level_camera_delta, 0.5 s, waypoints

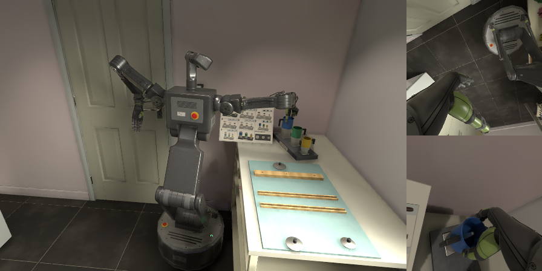R 643 620 1644, 0 100 1, 59 0 81, 70, tips 15 7 125, 24 91 126, 6 91 125, -10 42 56, -22 41 52. L -429 623 1513, 12 30 -95, 19 -94 -27, 96, tips 15 12 123, 21 -106 124, 4 -106 125, -13 -107 122, -28 -104 102. Base. Camera 785, 1 42 91, 100 -2 0

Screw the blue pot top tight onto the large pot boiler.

R498502500499575500486t500511500i499492501m500492500r499501499l500501499 L500500500 B500500500
